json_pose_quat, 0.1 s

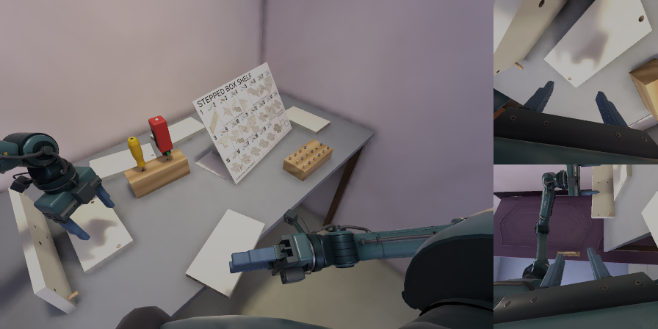R 288 -86 172, 18 98 10, 24 5 -97, 44. L 539 181 116, -6 -12 -99, 83 -56 2, 80. Base. Head -22 42. Camera 107 -31 579, 69 -28 -67, -37 -93 0
{"right": {"position": [0.288, -0.086, 0.172], "rotation": [0.726, -0.671, -0.014, -0.152], "gripper": 0.044}, "left": {"position": [0.539, 0.181, 0.116], "rotation": [0.040, 0.880, 0.469, -0.057], "gripper": 0.080}, "base": [0.000, 0.000, 0.000], "head": [-0.382, 0.733]}

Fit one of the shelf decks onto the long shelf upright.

{"right": {"position": [0.284, -0.121, 0.145], "rotation": [0.711, -0.667, 0.118, -0.189]}}
